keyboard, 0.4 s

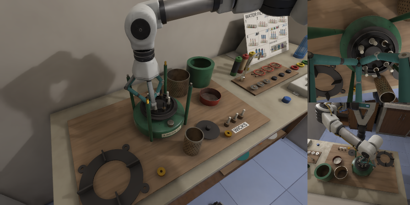R -36 409 408, 0 100 -1, 97 0 -23, 3, tips 0 -8 167, 8 4 167, -6 4 167. Camera 1322, -3 69 72, 100 5 0

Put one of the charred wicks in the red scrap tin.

> r11 w1 x3
